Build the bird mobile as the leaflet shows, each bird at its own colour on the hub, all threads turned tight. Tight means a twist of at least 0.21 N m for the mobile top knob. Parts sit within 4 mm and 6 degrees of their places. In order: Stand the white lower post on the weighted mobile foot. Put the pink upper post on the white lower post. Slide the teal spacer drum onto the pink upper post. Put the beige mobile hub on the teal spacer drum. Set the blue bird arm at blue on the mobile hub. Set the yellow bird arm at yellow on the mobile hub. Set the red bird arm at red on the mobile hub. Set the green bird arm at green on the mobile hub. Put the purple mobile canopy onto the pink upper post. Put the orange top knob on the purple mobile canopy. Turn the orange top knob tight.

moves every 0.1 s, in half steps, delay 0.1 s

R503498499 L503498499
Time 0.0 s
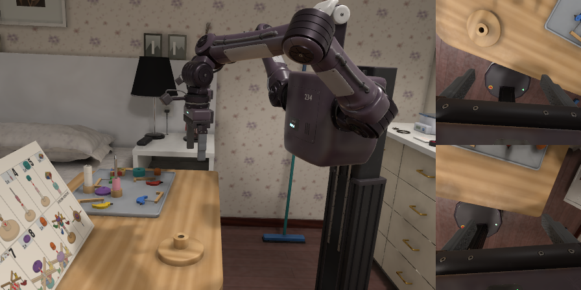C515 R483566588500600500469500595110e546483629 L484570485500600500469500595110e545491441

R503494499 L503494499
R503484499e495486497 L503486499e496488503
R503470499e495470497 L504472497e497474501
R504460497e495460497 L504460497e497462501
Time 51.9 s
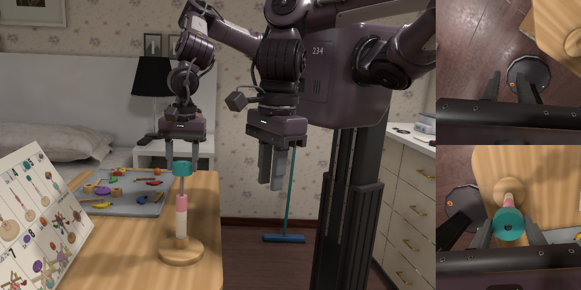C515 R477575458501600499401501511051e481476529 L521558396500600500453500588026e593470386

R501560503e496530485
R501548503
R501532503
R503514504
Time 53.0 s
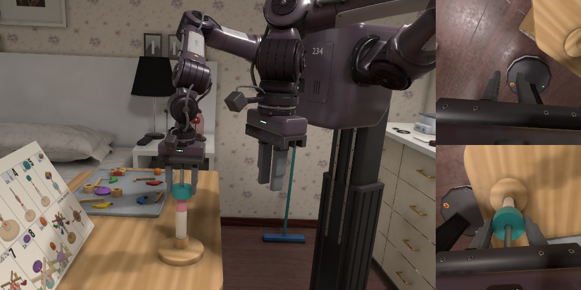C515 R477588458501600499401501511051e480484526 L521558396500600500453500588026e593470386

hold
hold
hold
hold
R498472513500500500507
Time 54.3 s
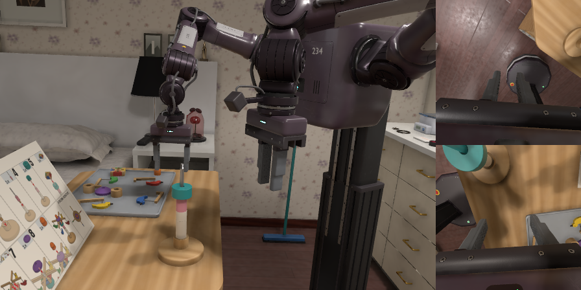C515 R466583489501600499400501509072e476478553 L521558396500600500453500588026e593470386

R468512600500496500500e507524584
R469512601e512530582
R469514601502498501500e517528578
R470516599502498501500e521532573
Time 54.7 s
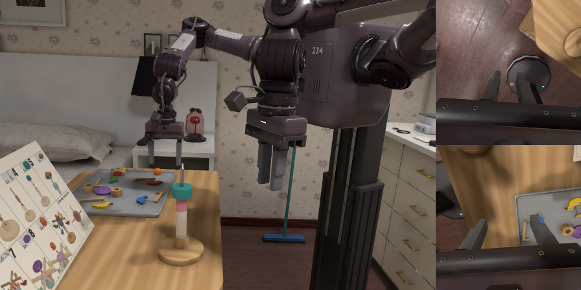C515 R459586511501600499400501506072e478484574 L521558396500600500453500588026e593470386

R470516599502498501500
R468516598500498500500
R468514596500498500500
R468516598502498501500e529528550
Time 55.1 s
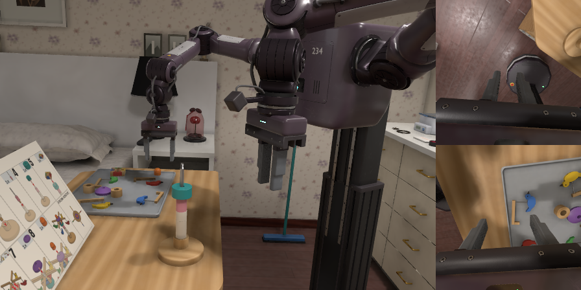C515 R451590532501600499400501505072e484490590 L521557396500600500453500588026e593470386

R471518597502496501500
R471520597
R469520597499498502500
R469520597499498502500
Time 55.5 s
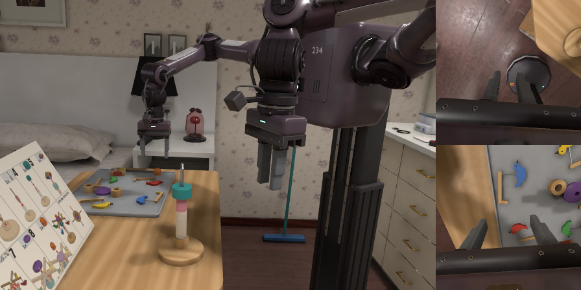C515 R444594554501600499400501502072e491495601 L521557396500600500453500588026e593469386

R471522597502498501500
R471522597502498501500e510522512
R470522595502496501500
R470524595
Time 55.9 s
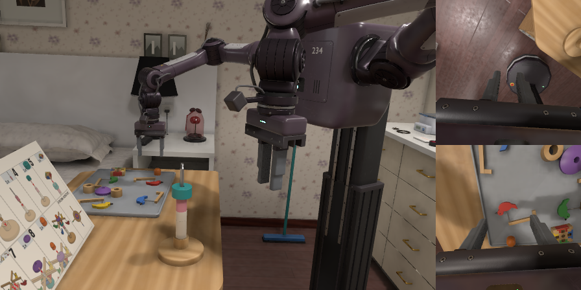C515 R436600575501600499400501501072e496499607 L521558396500600500453500588026e593470386

R469526592
R473530594500498500500
R472532591499496502500
R471536588501496503500e476526472
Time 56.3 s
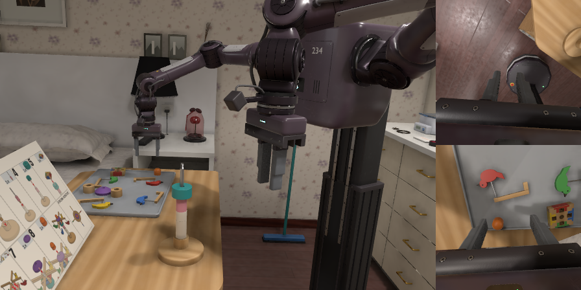C515 R429606596501600499400501498072e495502606 L521557396500600500453500588026e593470386

R475540581e469536464
R483548561e467542459
R491550536502498501500
R497530514
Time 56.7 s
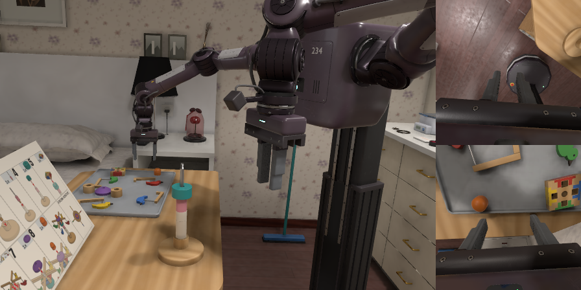C515 R424617612501600499400501496072e489509599 L521557396500600500453500588026e593470386

R501506503
hold
hold
R503498499
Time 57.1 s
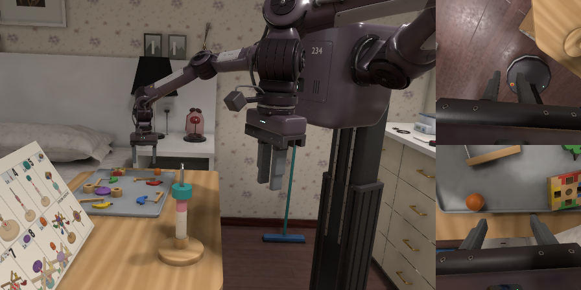C515 R423619613501600500400501496072e488512597 L521557396500600500453500588026e593470386

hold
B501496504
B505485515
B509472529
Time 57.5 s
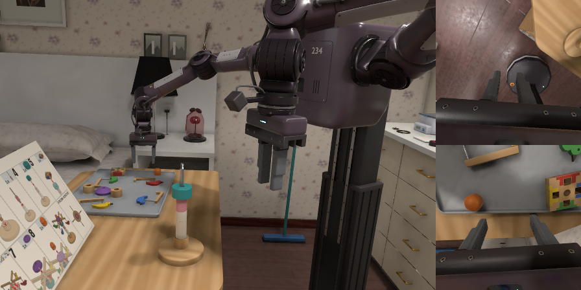C515 R423619613500600500400500496072e487512596 L521558396500600500453500588026e593470386

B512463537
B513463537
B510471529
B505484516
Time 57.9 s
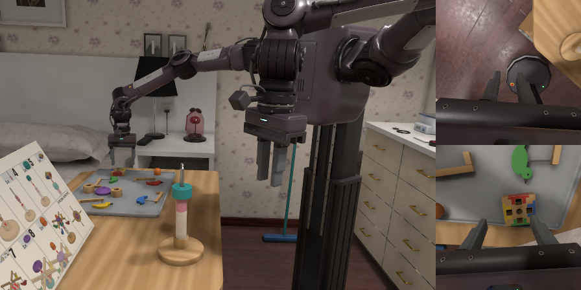C515 R402620606501600500401501486072e468512595 L522557400500600500444500583026e594470397

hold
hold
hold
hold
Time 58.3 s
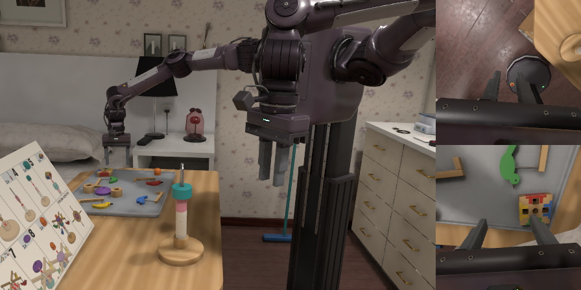C515 R397618603500600500401500483072e463511597 L523558401499600500442499581026e596470400

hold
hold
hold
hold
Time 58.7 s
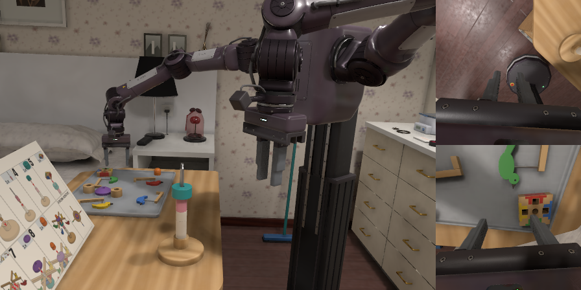C515 R396620603501600500401501483072e463512595 L521558401500600500442500582026e595470400

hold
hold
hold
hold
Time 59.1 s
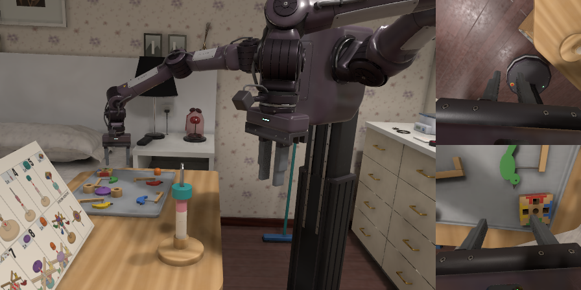C515 R397619603500600500401500483072e463512595 L522557401500600500442500582026e595470400

hold
hold
R505494503500502500500
R513488518500510500500
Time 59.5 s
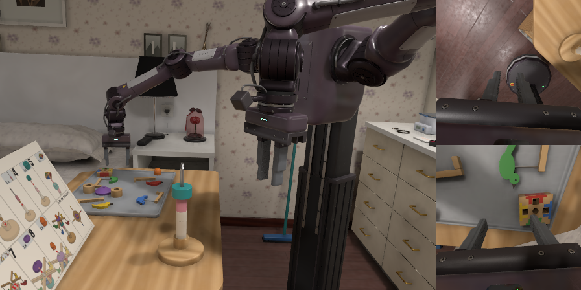C515 R397620603501600500401501483072e463512595 L522557401500600500442500582026e595470400

R521482533499520502500
R525478544499526502500
R527482549500526500500
R523498539500522500500
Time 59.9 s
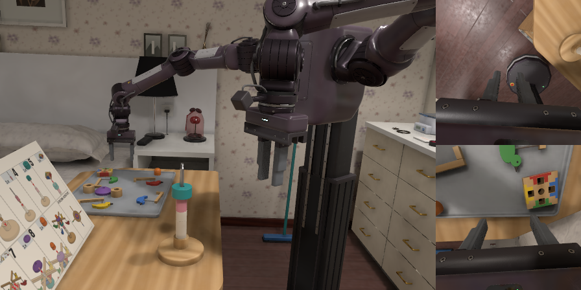C515 R401616611500600500400500499072e466510601 L522557401500600500442500582026e595470400

R518512527502518501500
R509512513
hold
R503498499500500500500
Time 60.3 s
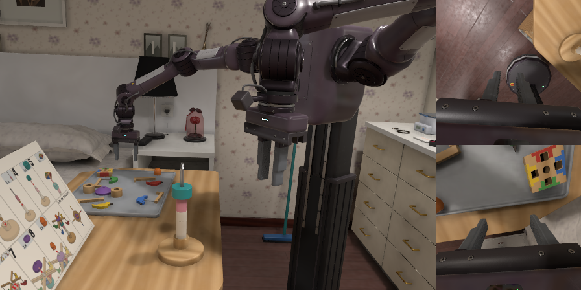C515 R403618616500600500400500509072e468510604 L522557401500600500442500582026e595470400

hold
B500499501
B495494510
B486483527
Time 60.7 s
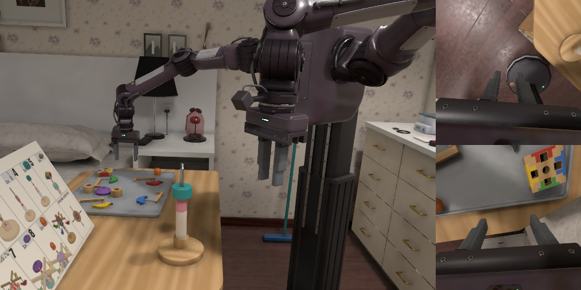C515 R403618616500600500400500508072e468510604 L523558401500600500442500581026e595470400

B477472544
B472465555
B470463558
B473465555
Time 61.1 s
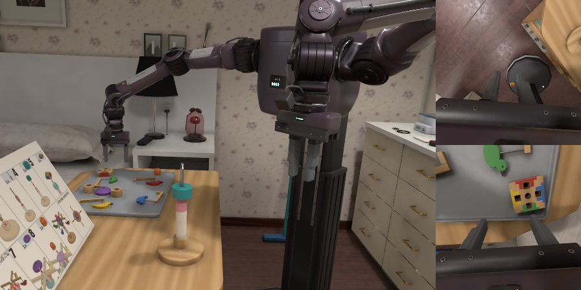C515 R392618607500600500400500494072e460510605 L542557412500600500431500572026e611470417

B478472544
B486483528
hold
hold
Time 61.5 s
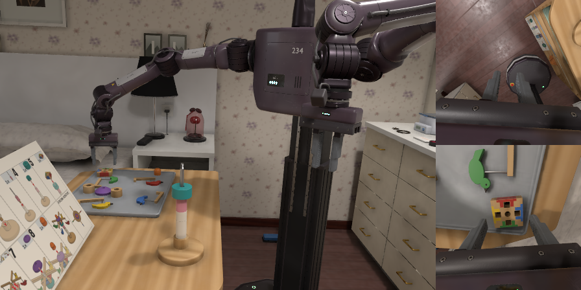C515 R384619600500600500401500483072e450510604 L554557423500600500423500564026e624470439

hold
R505496503
hold
hold
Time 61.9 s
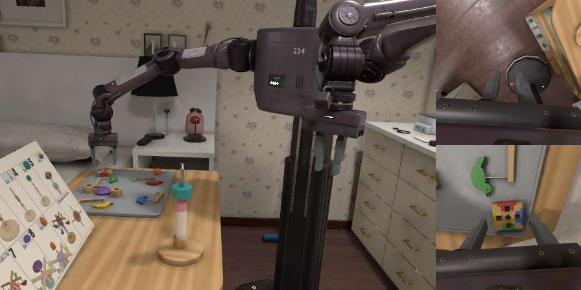C515 R385618598500600501401500483072e450510604 L555558421500600500423500564026e625470439

hold
hold
hold
hold
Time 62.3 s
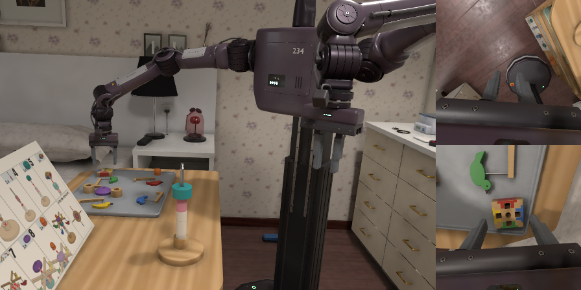C515 R384618600500600500401500483072e451510604 L554557422500600500423500564026e625470439

hold
hold
hold
hold
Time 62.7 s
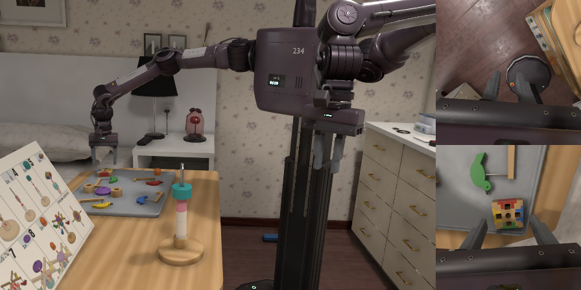C515 R385618599500600500401500483072e451510604 L554557421500600500423500564026e625470439

hold
R504520500
R504540500
R503540499498500499500
R503528499498500499460
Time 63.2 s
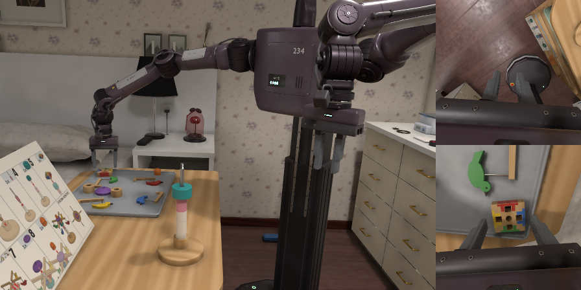C515 R385623599500600500401500483072e450513602 L554557421500600500423500564026e625470439

R504514502500500500460
R504504502501500503460
hold
R504496500500500500460
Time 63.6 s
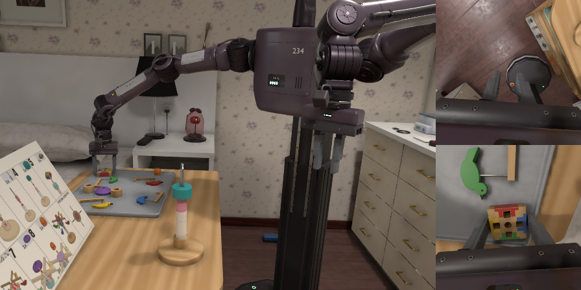C515 R384627599500600500401500483058e450516599 L554557421500600500423500564026e625470439

R503496499500500500490
R503498499500500500490
R503498499500500500490
hold
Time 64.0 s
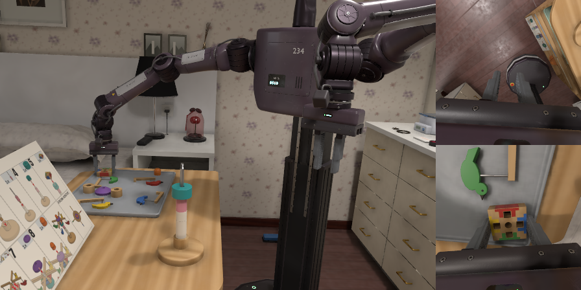C515 R385627599500600500401500483057e450516599 L554557421500600500423500564026e625470439

R504496502
hold
hold
hold
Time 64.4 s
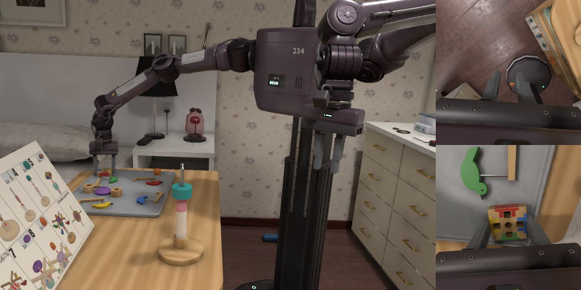C515 R385627599500600500401500483057e450516599 L554557421500600500423500564026e625470439

hold
hold
R506496496
R508496497
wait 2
R504492497
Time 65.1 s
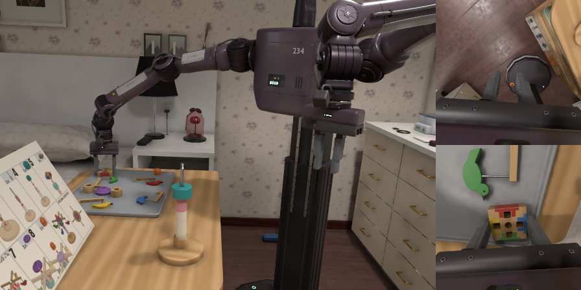C515 R385627599500600500401500483057e450515600 L554557421500600500423500564026e625470439

R512472486500494500500
R523452471500486500500
R539444450500478500500
R552446432500472500500
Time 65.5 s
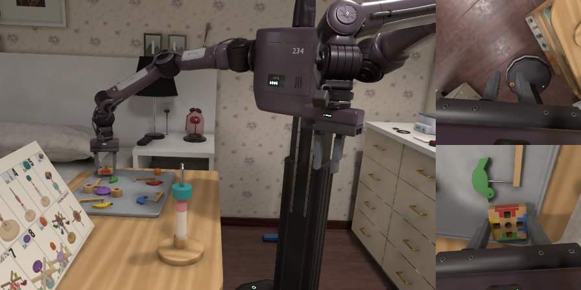C515 R387622596500600500402500478057e451511605 L554557421500600500423500564026e625470439

R557450423500470500500
R557454421498468499500
R557456419499468497500
R557458419501470498500
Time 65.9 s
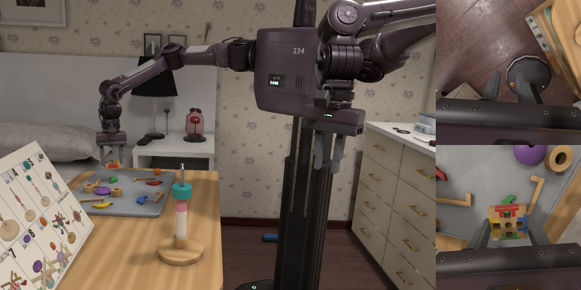C515 R399611580499600500410499457057e455505614 L555557421500600500423500564026e625470439

R557458421500470500500
R559458422498468499500
R558458420498468499500
R558458420500470500500
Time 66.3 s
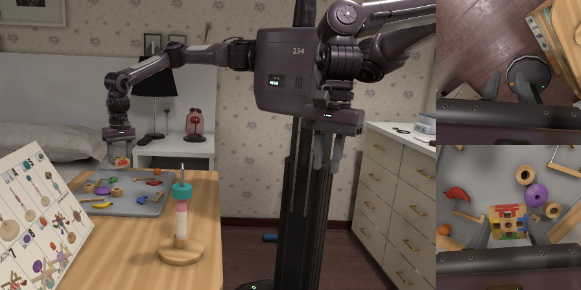C515 R411602563500600500423500437057e455504615 L554558421500600500423500564026e625470439

R558460420500470500500e481488466 Le492500498
R558460420500468500500
R557460419500468500500
R559462422501470498500
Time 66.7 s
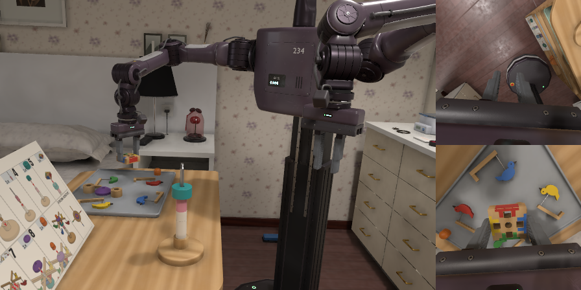C515 R422595547500600499437499422057e452502609 L554557421500600500423500564026e625470439

R558460420501470498500
R558460420500470500500e479472436
R558460420498468499500e481458430
R557460421498468499500e487448424
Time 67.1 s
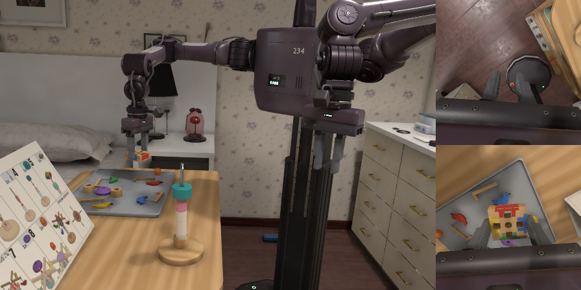C515 R436585527500600500460500408057e448498597 L554558421500600500423500564026e625470439

R558462420500470500500e492440413
R557462421500470500500e499446412
R557462421500468500500e506448411
R557462421500470500500e511454416
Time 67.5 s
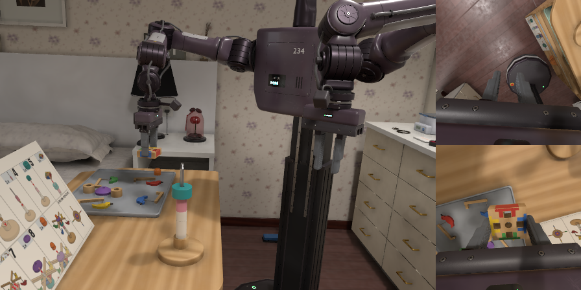C515 R449577509500600500483500401057e446486580 L555558421500600500423500564026e625470439

R557460421498470499500e515466416
R557462421498468499500e520472416
R557462421500468500500e532460413
R557462419500470500500e540460412
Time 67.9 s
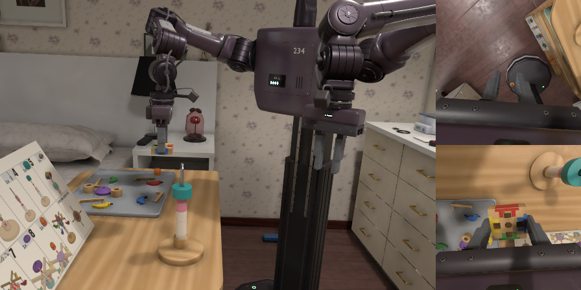C515 R461569492500600500507500400057e450478562 L555557421500600500423500564026e625470439

R556462421497470501500e541472418
R557464423498468499500e543480423
R554466429498470499500e546484427
R547468434498474499500
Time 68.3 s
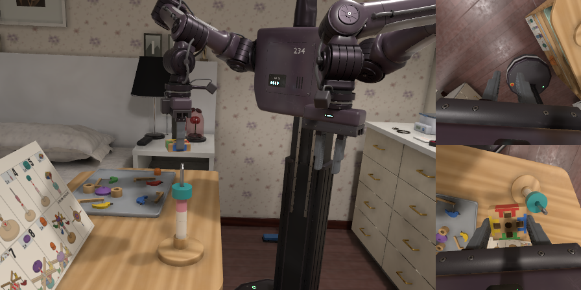C515 R474561474500600500531500405057e459470545 L555558421500600500423500564026e625470439

R538474447500480500500
R528480462499486502500
R515488483497492501500
hold
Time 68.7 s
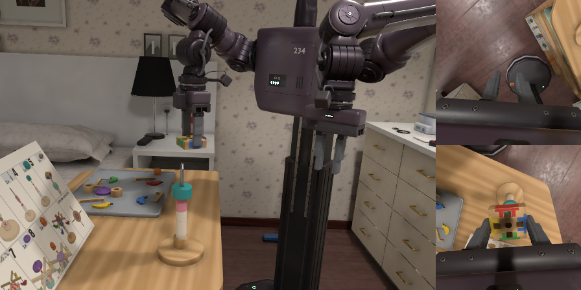C515 R482556462500600500545500410057e468468533 L555558421500600500423500564026e625470439

hold
hold
R501500503
hold
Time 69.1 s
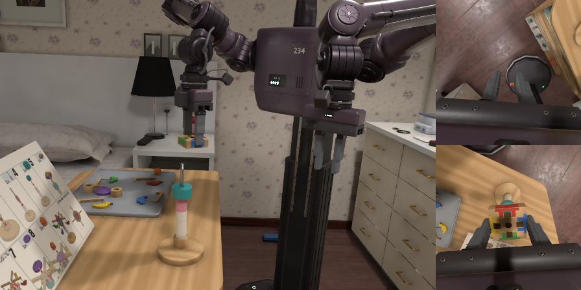C515 R483555461500600499547499411057e468467533 L555558421500600500423500564026e625470439

R501500503
R497500505
hold
hold
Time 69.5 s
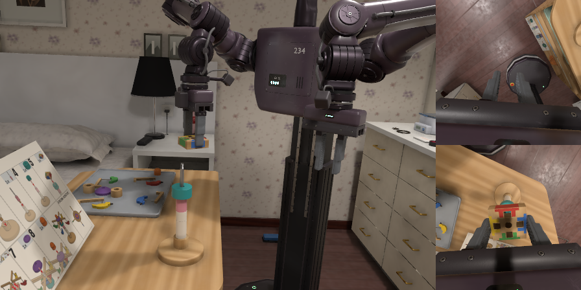C515 R483555461500600499546499411057e468468533 L555558421500600500423499564026e625470439

hold
R501500503
R494506499
R480518495
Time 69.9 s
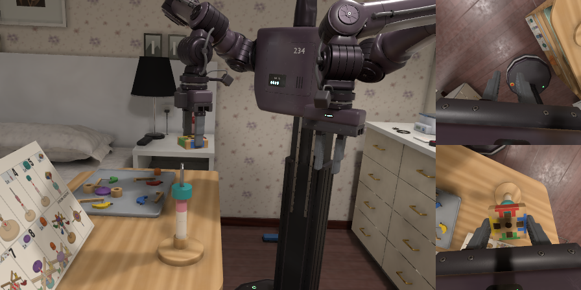C515 R483556461500600499546499411057e468468533 L555558421500600500423500564026e625470439

R472528493501498498500
R474532494
R482530495
R494524499
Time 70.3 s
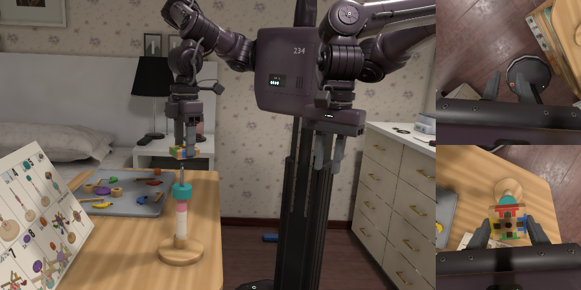C515 R478562458501600500547500412057e468471531 L555558421500600500423500564026e625470439

R500516504
R500506504
hold
hold
hold
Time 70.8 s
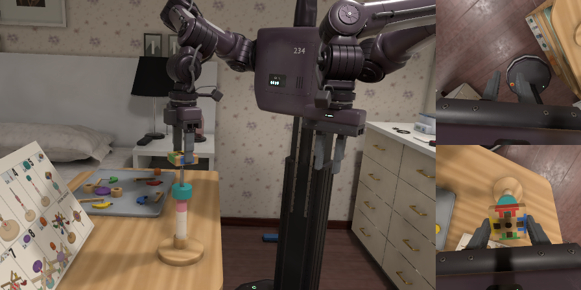C515 R477565458501600500547499412057e468473530 L555558421500600500423500564026e625470439

hold
R500498504
R499496506
hold
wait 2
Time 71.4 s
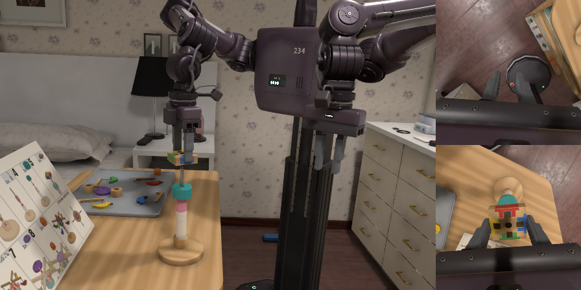C515 R477565458501600500547499412057e467473531 L555558421500600500423500564026e625470439

R500500504
R500504504
R500506504500502500500
R500508504
R500510504
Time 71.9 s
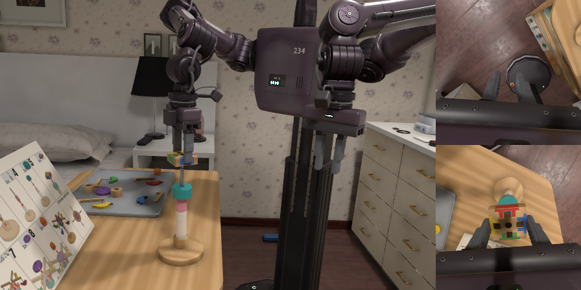C515 R477566459501600500547499412057e467474530 L555558421500600500423500564026e625470439

R500510504
R501510503
R499510502
R499510502
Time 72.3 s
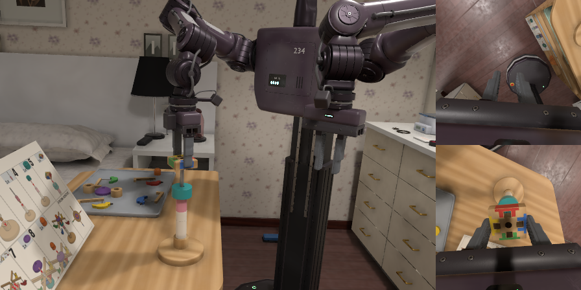C515 R477568459501600500546500411057e467475530 L555558421500600500423500564026e625470439

R501510503
R500508504
R500502504
hold
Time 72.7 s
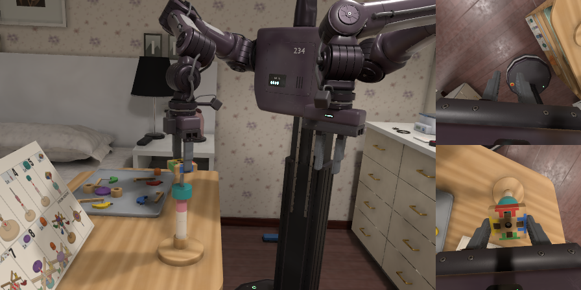C515 R477571458501600500547500411057e467476530 L555558421500600500423500564026e625470439

hold
R501524503
R501550503
R500552504
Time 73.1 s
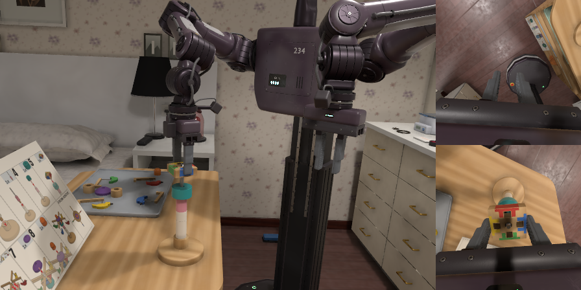C515 R477575459501600500546500411057e467478529 L555558421500600500423500564026e625470439

R500538504e504518488
R500520504
hold
hold
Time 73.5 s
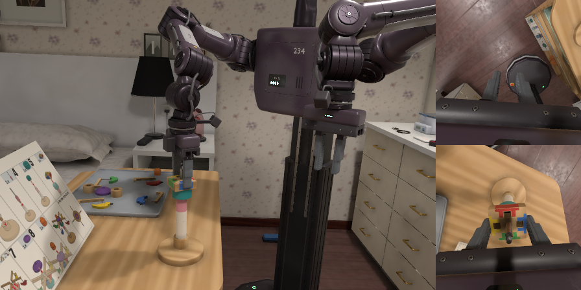C515 R477582458501600500546500411057e467482527 L555558421500600500423500564026e625470439

hold
R501500503500500500514
hold
hold
hold
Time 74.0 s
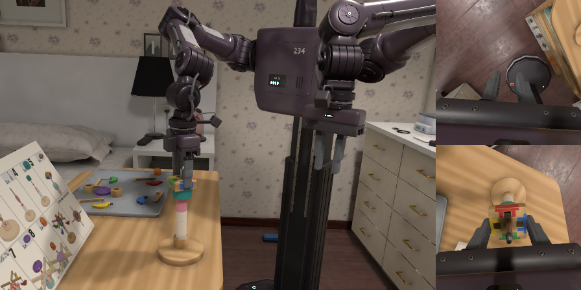C515 R477582458500600500546500411057e467482527 L555558421500600500423500564026e625470439

hold
R498498504
hold
hold
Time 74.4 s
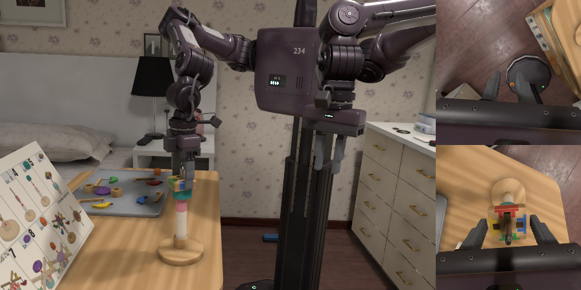C515 R477582458501600500547500412071e467482527 L555558421500600500423500564026e625470439

hold
R500466504500508500460
R499432506500518500460
R496412516500532500460
